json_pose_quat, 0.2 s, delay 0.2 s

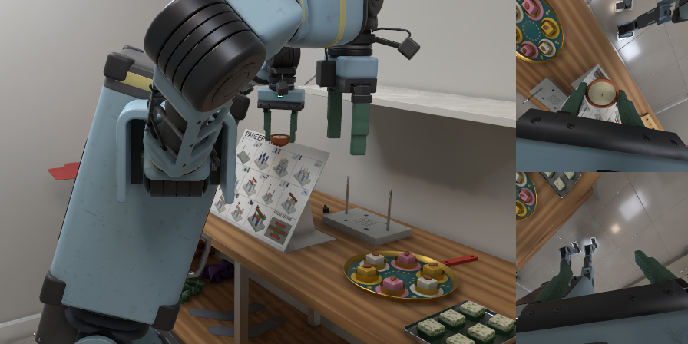R 290 -320 441, 0 0 -100, 0 -100 0, 110. L 304 261 328, 0 1 -100, -92 39 0, 53. Base. Camera 37 -1112 603, 15 96 -25, 99 -15 2
{"right": {"position": [0.290, -0.320, 0.441], "rotation": [0.001, -1.000, 0.000, -0.001], "gripper": 0.110}, "left": {"position": [0.304, 0.261, 0.328], "rotation": [0.002, -0.553, 0.833, 0.003], "gripper": 0.053}, "base": [0.000, 0.000, 0.000]}

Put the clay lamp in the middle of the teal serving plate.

{"left": {"gripper": 0.051}, "base": [-0.006, -0.038, -0.021]}
